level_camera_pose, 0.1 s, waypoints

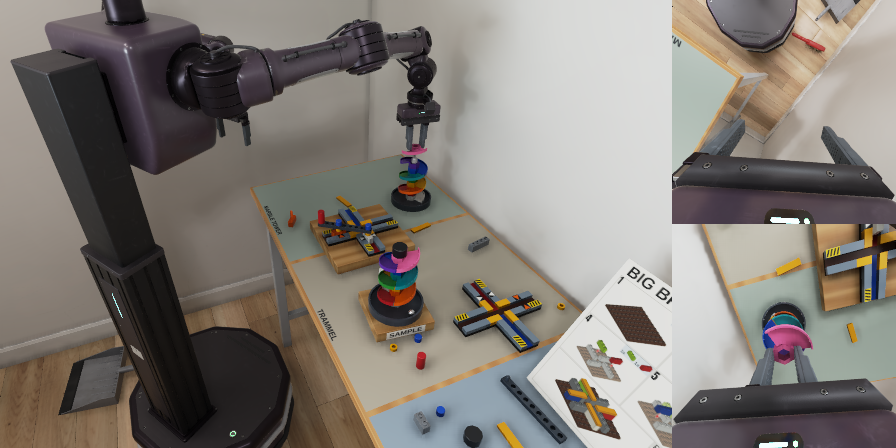R 219 602 1202, 0 100 0, -97 0 -24, 28. L -353 666 1405, 0 100 0, -81 0 58, 110. Base. Camera 797, -1 59 81, 100 2 0
R555650551500600500403500476028 L412666601500600500419500558110 B500500500

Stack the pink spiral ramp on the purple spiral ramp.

R554657551500600500403500476023
